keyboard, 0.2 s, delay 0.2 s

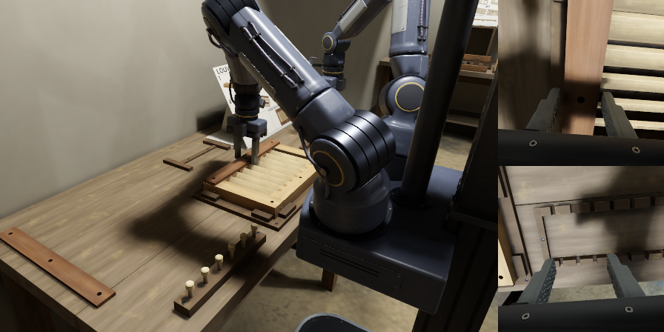R 276 375 1194, 0 100 0, 54 0 84, 60. L 2 458 989, 0 100 -1, 84 0 -55, 48. Base. Camera 1338, 1 44 90, 100 -2 0

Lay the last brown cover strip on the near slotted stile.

L> r4 z7
